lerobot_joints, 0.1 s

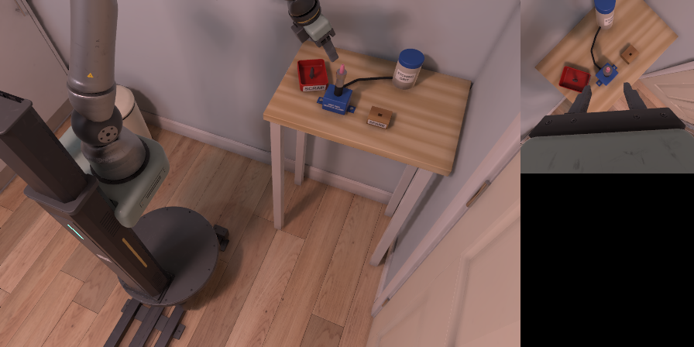R joints 26 17 -31 96 15 43 159, 412 -452 226, 28 -34 -90, -67 -74 7, 60. Torso joints 456. Base. Camera -360 -642 890, 48 25 -84, 40 -92 -5
{"j1.pos": 25.7, "j2.pos": 17.5, "j3.pos": -30.9, "j4.pos": 95.9, "j5.pos": 15.1, "j6.pos": 43.4, "j7.pos": 159.0, "grip.pos": 54, "t1.pos": 455.7, "forward.pos": 0.0, "left.pos": 0.0, "turn_left.pos": 0.0}

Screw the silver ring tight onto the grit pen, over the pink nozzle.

{"j1.pos": 22.2, "j2.pos": 10.4, "j3.pos": -32.0, "j4.pos": 104.3, "j5.pos": 11.3, "j6.pos": 34.2, "j7.pos": 159.6, "grip.pos": 54, "t1.pos": 455.6, "forward.pos": 0.0, "left.pos": 0.0, "turn_left.pos": 0.0}
